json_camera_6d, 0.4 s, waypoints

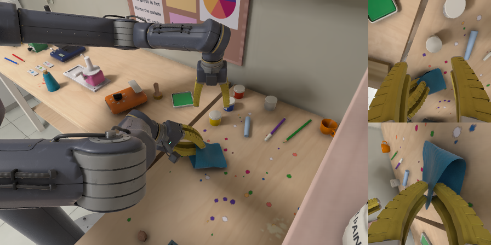R 53 78 840, 80 27 53, -55 68 49, 7. L 94 -69 859, 6 70 71, 99 3 -12, 80. Camera 697, -6 -70 -72
{"right": {"position": [0.053, 0.078, 0.840], "rotation": [0.228, 0.688, -0.689, -0.549, 0.675, 0.492], "gripper": 0.007}, "left": {"position": [0.094, -0.069, 0.859], "rotation": [0.102, -0.715, 0.692, 0.993, 0.028, -0.117], "gripper": 0.080}}

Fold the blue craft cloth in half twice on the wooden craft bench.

{"right": {"position": [0.044, 0.073, 0.832], "rotation": [0.228, 0.688, -0.689, -0.550, 0.675, 0.493], "gripper": 0.032}, "left": {"position": [0.094, -0.069, 0.859], "rotation": [0.102, -0.715, 0.692, 0.993, 0.028, -0.117], "gripper": 0.080}}
